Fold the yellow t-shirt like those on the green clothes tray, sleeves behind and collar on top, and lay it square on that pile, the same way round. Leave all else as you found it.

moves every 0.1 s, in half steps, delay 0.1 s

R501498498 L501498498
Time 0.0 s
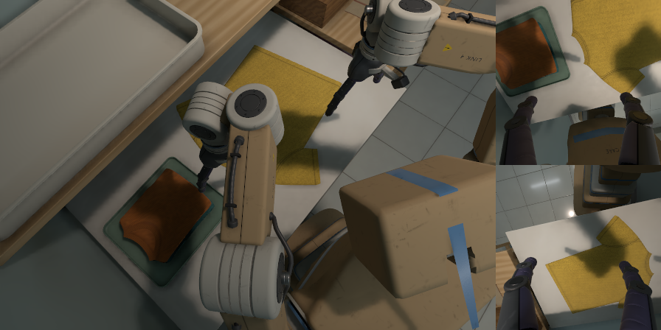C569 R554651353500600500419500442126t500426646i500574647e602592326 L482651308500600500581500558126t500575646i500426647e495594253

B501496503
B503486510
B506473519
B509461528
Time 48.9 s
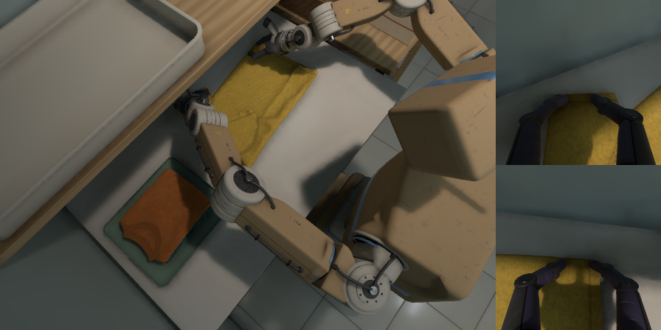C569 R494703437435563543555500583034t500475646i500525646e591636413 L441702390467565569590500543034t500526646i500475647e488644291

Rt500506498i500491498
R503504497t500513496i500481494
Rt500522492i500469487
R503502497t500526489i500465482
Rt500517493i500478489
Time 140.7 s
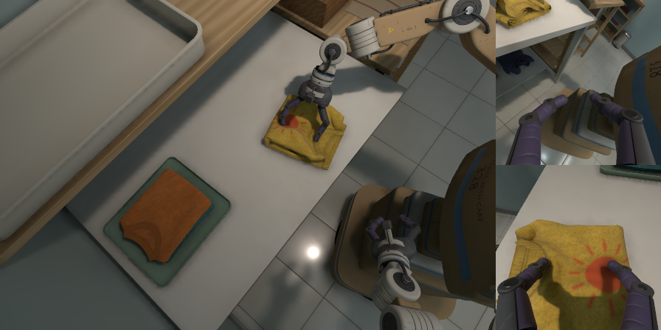C569 R527698355469579447414501551093t500445646i500555647e611631392 L580694287533564569589454501034t500526646i500475647e563636183

R502502501
R504502499
R504502499
R502502501
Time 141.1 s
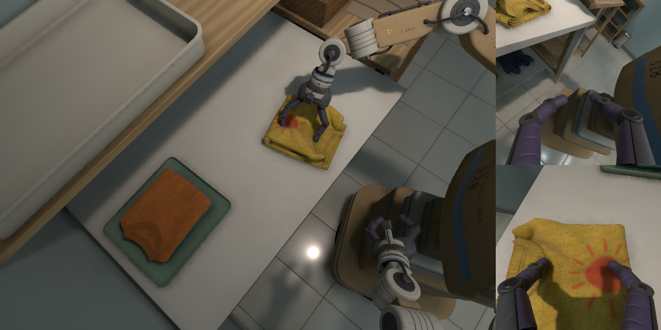C569 R527700355469579447414501551093t500445646i500555647e610632392 L580694287533564569589454501034t500526646i500475647e563636183

R502502501
R502502501
R504502501
R504502501
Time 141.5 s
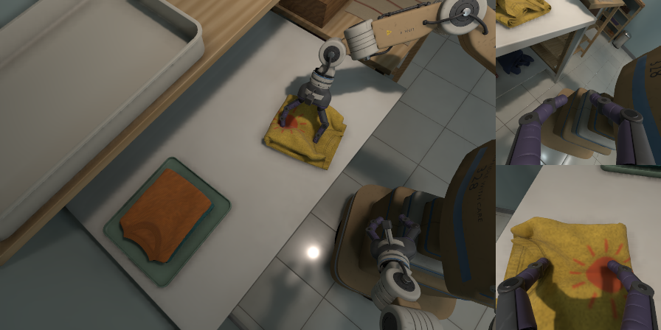C569 R527701355469579447414501551093t500445646i500555647e610633392 L580694287533564569589454501034t500526646i500475647e563636183

hold
R502502501
R502502501
hold
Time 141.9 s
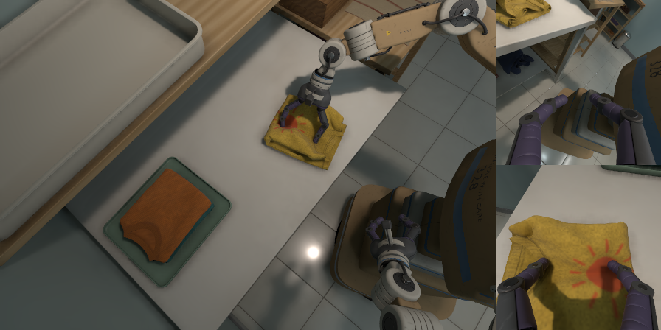C569 R527702355469579447414501551093t500445646i500555647e610633392 L580694287533564569589454501034t500526646i500475647e563636183

R504500499
hold
R502500501
R502502501500498500500i500500499
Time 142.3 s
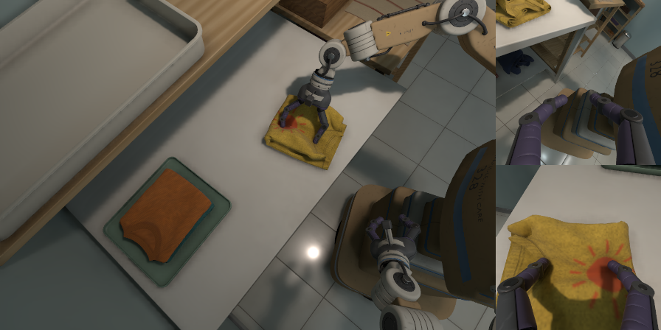C569 R527702355469579447414500551093t500445646i500555647e610633392 L580694287533564569589454501034t500526646i500475647e563636183

hold
R504500501500500500500t500499500
hold
hold
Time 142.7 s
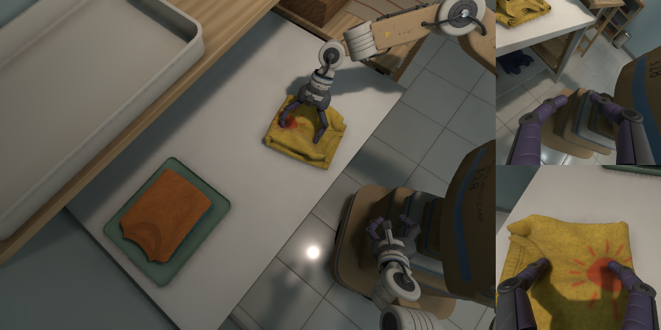C569 R527702355469579447414500550094t500444646i500555646e610633392 L580694287533564569589454501034t500526646i500475647e563636183

Ri500500501
Rt500500499
hold
R502500499502500501500
R502500499503500503500
R504500499503502503500
hold
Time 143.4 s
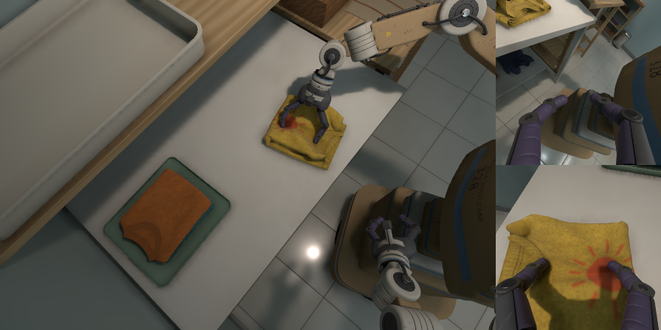C569 R527702355468579448414498550094t500444645i500555647e611632392 L580694287533564569589454501034t500526646i500475647e563636183

R504500501500502500500t500501501
R504500501501506498500
R504500501502508499500
R504500501504510499500
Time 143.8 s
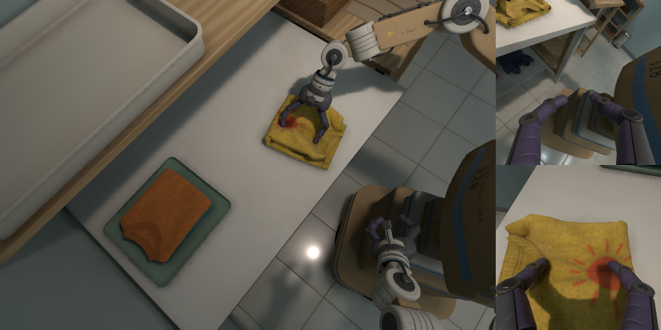C569 R527702356466579449415498553094t500444646i500555647e611631392 L580694287533564569589454501034t500526646i500475647e563636183

R504500501502514499500
R506500502502516499500
R506500502504516499500
R506500502504516499500
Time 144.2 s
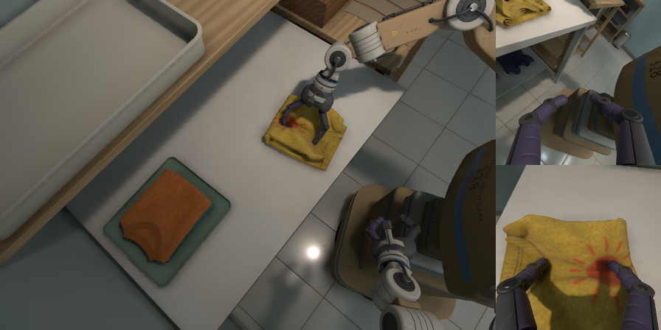C569 R528702356463581454421498561094t500444646i500555647e613628392 L580694287533564569589454501034t500526646i500475647e563636183

R506500502504518499500
R506500502502518499500
R506500502503520497500t500501501
R504500501505522497500
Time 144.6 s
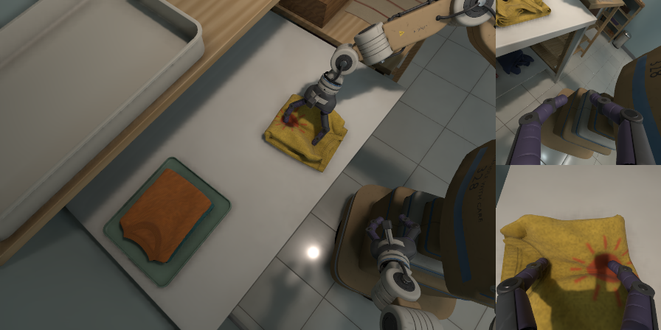C569 R528702357459582461429498571094t500444646i500555647e614626392 L580694287533564569589454501034t500526646i500475647e563636183

R506500502505522497500
R506500502505522497500t500502500
R506500502505522497500
R506500502505524497500
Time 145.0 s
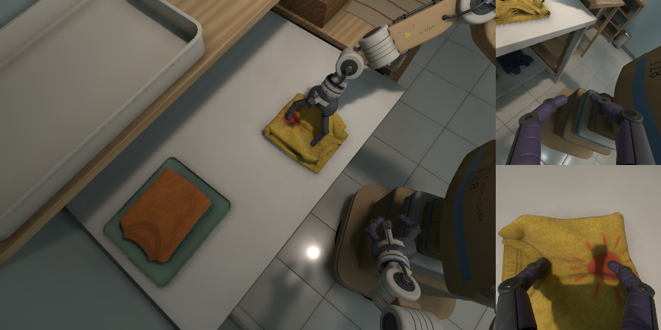C569 R529702357455584470441498581094t500444646i500555647e614623391 L580694287533564569589454501034t500526646i500475647e563636183

R507500504504526495500e494498490
R507500504504526495500e492502491
R508500502504526495500e490506491
R508500502505526495500e493504490
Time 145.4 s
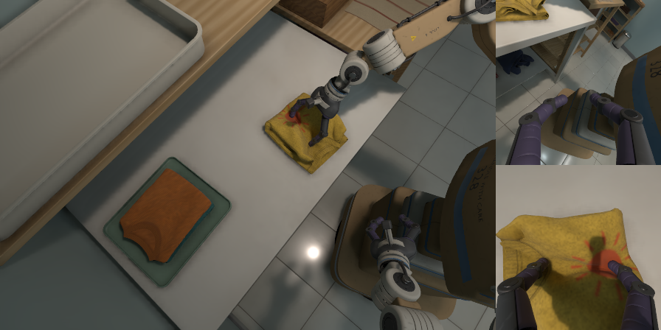C569 R530702358454586480457498590094t500445646i500555647e614623389 L580694287533564569589454501034t500526646i500475647e563636183

R508500502504526495500e490500483
R508500502504526495500t500501500
R506500502504526495500
R508500502504526495500
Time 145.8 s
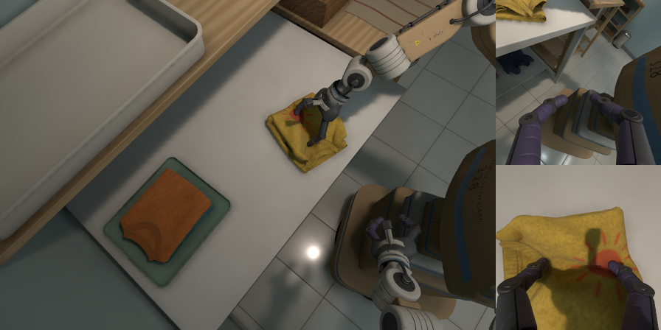C569 R531702359454588490474498597094t500445646i500555647e613622386 L580694287533564569589454501034t500526646i500475647e563636183

R508500502504526495500
R508500502502528494500
R507500504502528494500
R507500504502528494500
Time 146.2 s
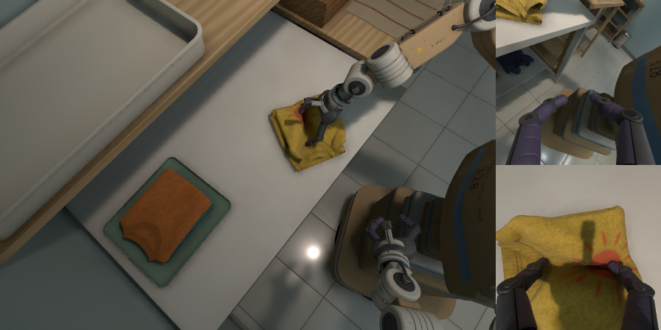C569 R532702360457590499494498600094t500445646i500555647e611621382 L580694287533564569589454501034t500526646i500475647e563636183

R508500502502526494500
R508500502502526494500t500501500
R508500502502526494500
R508500500502526494500
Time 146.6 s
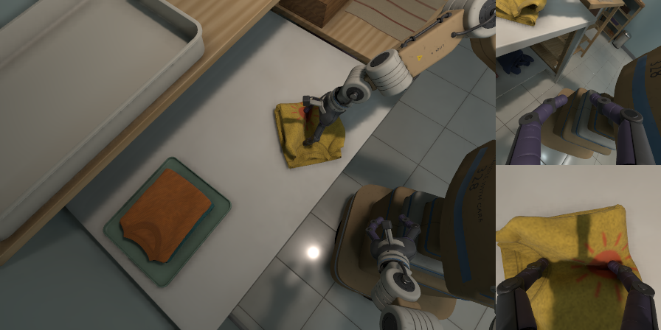C569 R533702360461592507512498599094t500445646i500555647e609621377 L580694287533564569589454501034t500526646i500475647e563636183

R508500500500526494500i500499500
R508500502500526494500t500500501
R508500502500524494500
R508500502500524494500
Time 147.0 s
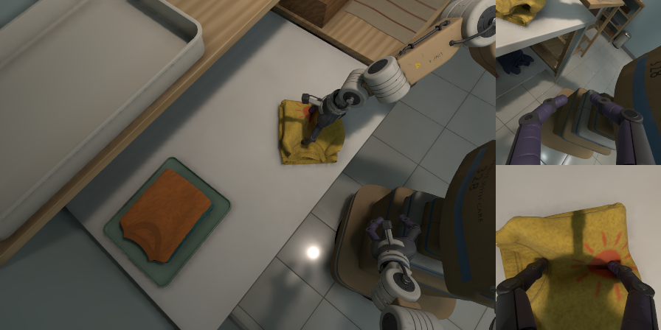C569 R534702360467594512530498595094t500444646i500555647e607622372 L580694287533564569589454501034t500526646i500475647e563636183

R508502502499524496500t500501500
R508502502499522496500
R508500502499520496500
R508500502499520496500
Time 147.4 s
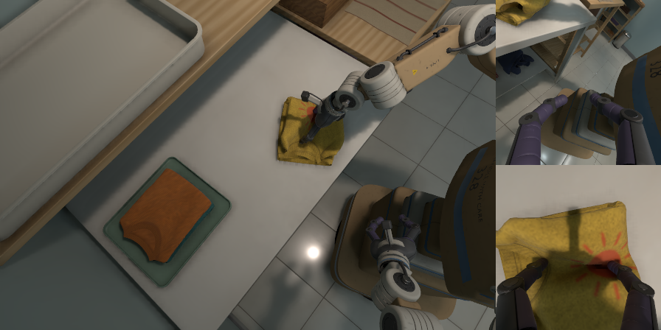C569 R535702361472595516545498589094t500444646i500554647e605623369 L580694287533564569589454501034t500526646i500475647e563636183

R508502502499520496500t500502500i500501500
R508500500499520496500
R508500500499518496500
R508502500499516496500
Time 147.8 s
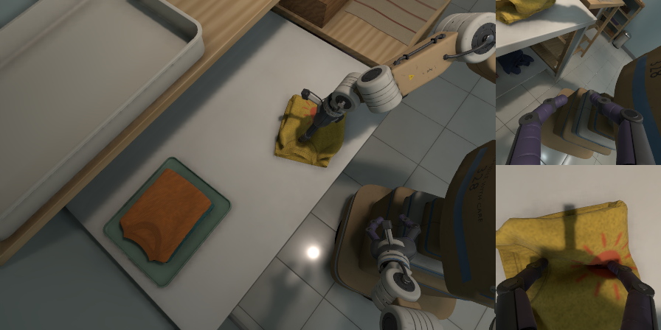C569 R536702361477596518557498582094t500444646i500555647e604624365 L580694287533564569589454501034t500526646i500475647e563636183

R508500502499514496500
R506500502499514498500
R506502502501512498500
R506502502501512498500
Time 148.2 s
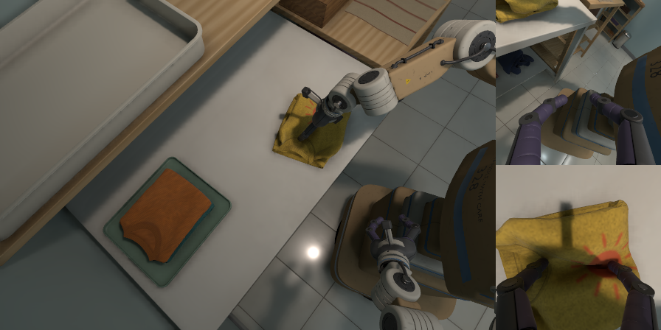C569 R537702361481596519565498576094t500445646i500555647e603626363 L580694287533564569589454501034t500526646i500475647e563636183

R506500502499510498500
R506500502
hold
hold
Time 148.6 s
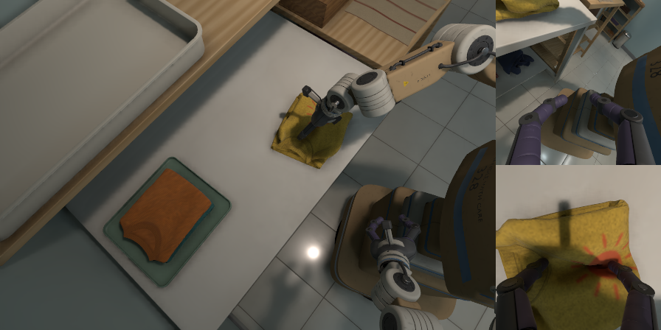C569 R537702361483597519569498572094t500444646i500555647e603626362 L580694287533564569589454501034t500526646i500475647e563636183

hold
hold
hold
hold
Rt500501501
hold
hold
hold
Rt500502500
hold
hold
hold
Rt500501500
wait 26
R504502501503500497500
R504504501505498495500t500501500
hold
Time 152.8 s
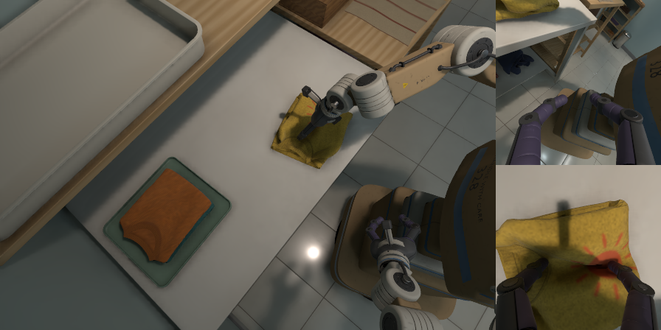C569 R537701361483596521569496573094t500445646i500555647e602627360 L580694287533564569589454501034t500526646i500475647e563636183

hold
R508504502501502498500
R508504500501506498500
R508504500501508496500
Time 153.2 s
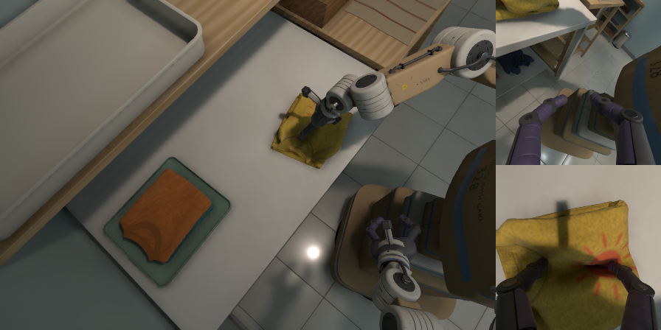C569 R537702361484596521570496572094t500444646i500555647e602627360 L580694287533564569589454501034t500526646i500475647e563636183

R510504501501508496500
R510504501501510498500
R512504503501510498500
R512504503501510496500
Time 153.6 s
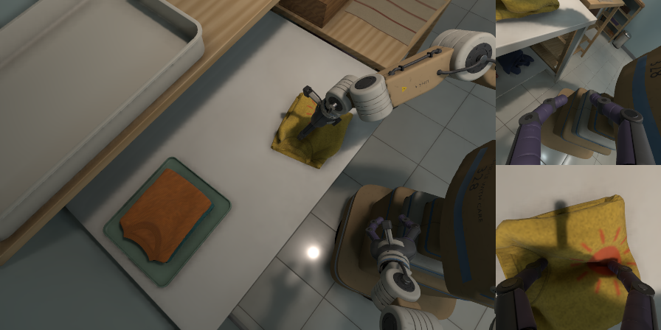C569 R538702361486597521574497567095t500443646i500555647e602627359 L580694287533564569589454501034t500526646i500475647e563636183

R512504501501512496500t500503501
R512504501501510498500
R512504501501510498500t500504501
R512504503501508496500
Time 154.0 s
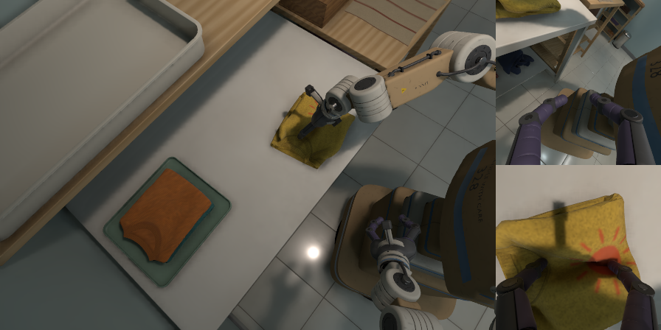C569 R539701360487597521578497562095t500443646i500555647e602628358 L580694287533564569589454501034t500526646i500475647e563636183

R510504501501506496500
Rt500504501
Rt500505501
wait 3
Rt500505500
hold
hold
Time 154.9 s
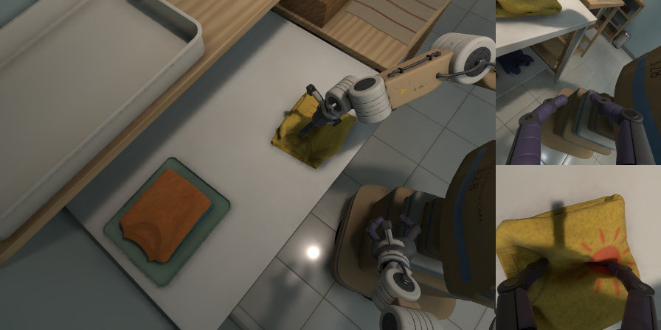C569 R540701360489597522580496559093t500446646i500555647e601628357 L580694287533564569589454501034t500526646i500475647e563636183

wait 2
Rt500503500
hold
Rt500502501 B499500500
Rt500502501 B498501500
B497501500
B496501500
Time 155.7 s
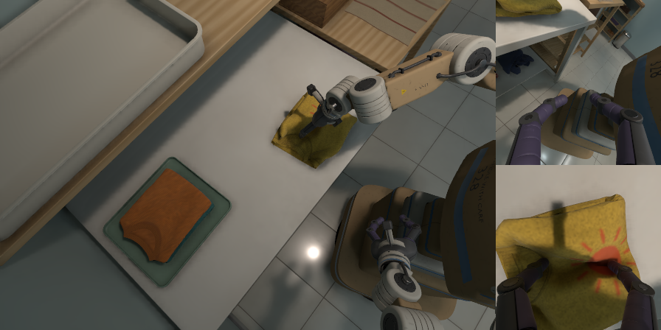C569 R540701360489597522581496559093t500445646i500555647e602628357 L581694286533564569589454501034t500526646i500475647e563636182

B494502500
Rt500502500 B493503500
Rt500501500 B493503500
B493502500
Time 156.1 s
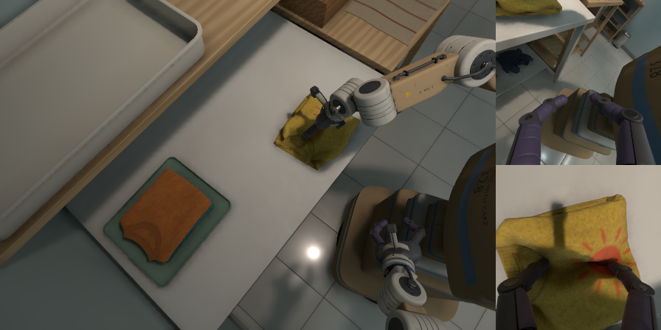C569 R543701358489597522581496559093t500446646i500555647e604628355 L583694284533564569589454501034t500526646i500475647e565636180

B492503500
B491503501
Rt500501501 B490503501
B490503500
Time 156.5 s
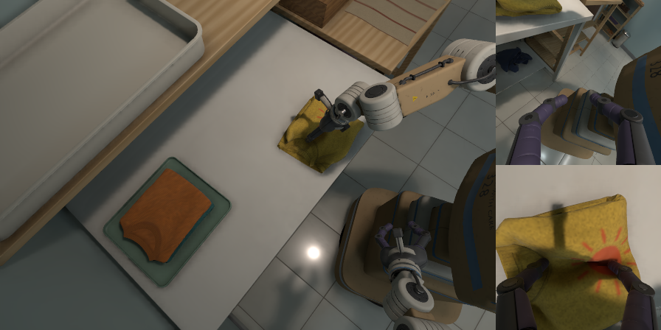C569 R546701355489597522581496559094t500445646i500555647e607628352 L586694282533564569589454501034t500526646i500475647e569636178

B490504500
B490504500
B490504500
B490503500
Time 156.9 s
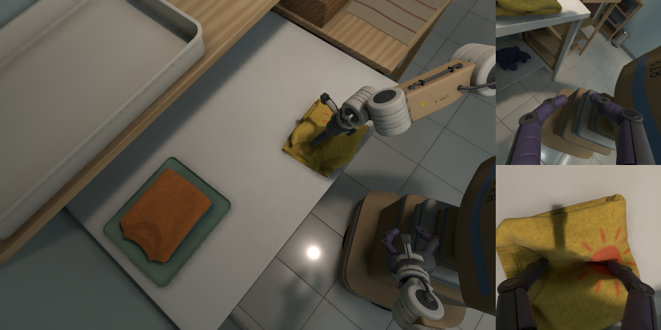C569 R549701353489597522581496559094t500444646i500555647e611628349 L590694279533564569589454501034t500526646i500475647e572636175

B490503500
B491503500
Rt500502500 B492503500
B492503500
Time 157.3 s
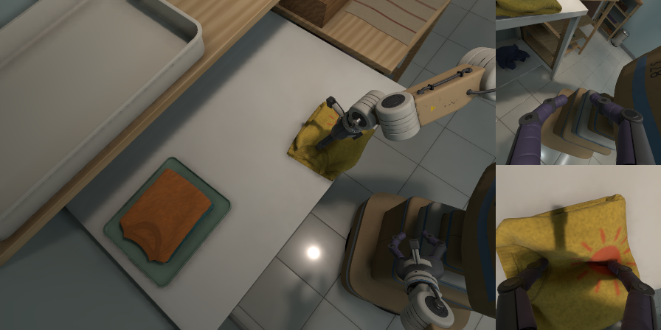C569 R552701350489597522581496559094t500444646i500555647e614628347 L593694276532564569589454501034t500526646i500475647e575636172

B493503500
B494502500
B495502500
B495502500
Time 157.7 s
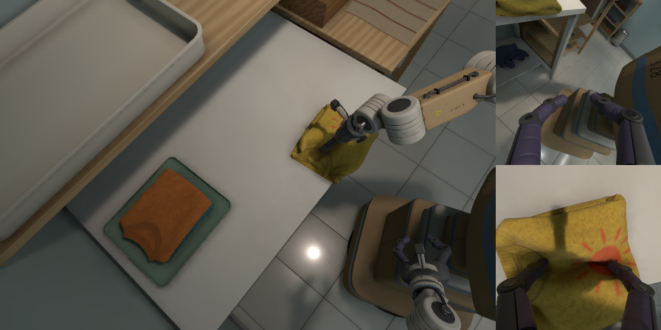C569 R555701348489597522581496559094t500444646i500555647e616628345 L595694274533564569589454501034t500526646i500475647e578636170

B496501500
hold
hold
B496502500
